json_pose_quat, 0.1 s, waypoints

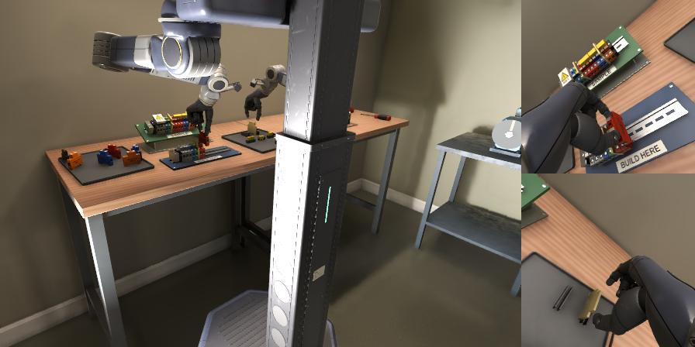R 557 -356 911, 4 0 -100, 100 7 4, 33, tips 15 13 124, 16 79 125, 6 44 74, -10 40 66, -22 39 60. L 416 -7 923, 4 1 -100, -100 -1 -4, 11, tips 16 -29 124, 15 -64 125, 7 -45 62, -10 -43 56, -22 -42 51. Base. Camera -579 570 1235, 70 -60 -39, -65 -76 3
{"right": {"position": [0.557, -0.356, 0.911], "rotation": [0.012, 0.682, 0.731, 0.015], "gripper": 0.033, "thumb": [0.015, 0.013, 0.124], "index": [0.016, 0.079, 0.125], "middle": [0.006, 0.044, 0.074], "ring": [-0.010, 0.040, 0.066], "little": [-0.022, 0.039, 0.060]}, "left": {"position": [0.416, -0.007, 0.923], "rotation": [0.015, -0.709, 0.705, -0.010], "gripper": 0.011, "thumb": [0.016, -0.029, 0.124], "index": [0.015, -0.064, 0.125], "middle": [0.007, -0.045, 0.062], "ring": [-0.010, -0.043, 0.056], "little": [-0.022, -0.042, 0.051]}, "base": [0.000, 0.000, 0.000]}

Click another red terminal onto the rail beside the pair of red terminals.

{"right": {"position": [0.558, -0.355, 0.911], "rotation": [0.014, 0.684, 0.729, 0.014], "gripper": 0.034, "middle": [0.006, 0.043, 0.073], "little": [-0.021, 0.039, 0.060]}, "left": {"position": [0.416, -0.007, 0.899], "rotation": [0.014, -0.710, 0.704, -0.011], "gripper": 0.000, "thumb": [0.017, -0.043, 0.120], "index": [0.018, -0.050, 0.121], "middle": [0.007, -0.045, 0.063], "little": [-0.021, -0.042, 0.051]}, "base": [0.001, 0.000, 0.000]}
